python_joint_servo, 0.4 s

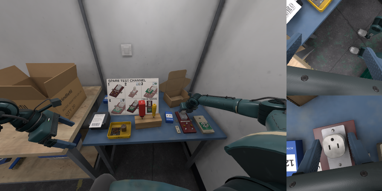R joints 62 69 -88 77 68 -42 37, 520 -513 861, 41 -13 -90, -29 -96 1, 48. L joints 44 49 -34 114 -97 93 -28, 432 182 1042, 9 -44 -89, -98 -22 1, 110. Torso joints 469. Camera 112 -29 1412, 76 -27 -59, -33 -94 0
right.servo_j([1.074, 1.199, -1.534, 1.350, 1.184, -0.736, 0.642])
right.gripper.move(0.048)
left.servo_j([0.760, 0.852, -0.586, 1.992, -1.698, 1.626, -0.488])
left.gripper.move(0.110)
torso.move(0.469)

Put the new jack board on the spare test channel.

right.servo_j([1.115, 1.359, -1.493, 1.575, 1.163, -0.834, 0.687])
right.gripper.move(0.052)
left.servo_j([0.760, 0.852, -0.586, 1.993, -1.698, 1.626, -0.488])
